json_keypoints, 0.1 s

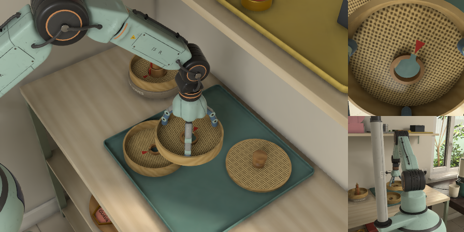R 547 -167 118, -1 0 -100, 35 -94 0, 142, tips 0 -80 147, 72 41 146, -73 43 145. Base. Camera -1 -855 1122, 40 55 -73, 81 -59 0
{"arm": {"points": [548.2, -166.5, 238.0, 518.9, -90.8, 118.2, 576.0, -242.5, 117.9], "thumb": [0.0, -80.0, 147.1], "index": [71.6, 41.4, 145.8], "middle": [-73.0, 43.1, 144.9]}, "base": [0.0, 0.0, 0.000]}

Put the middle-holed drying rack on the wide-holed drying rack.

{"arm": {"points": [571.1, -121.2, 255.2, 515.8, -60.9, 135.8, 625.4, -180.3, 134.7], "thumb": [0.0, -82.2, 145.9], "index": [82.9, 45.5, 139.9], "middle": [-83.3, 45.0, 140.3]}, "base": [-0.1, 0.0, 0.000]}
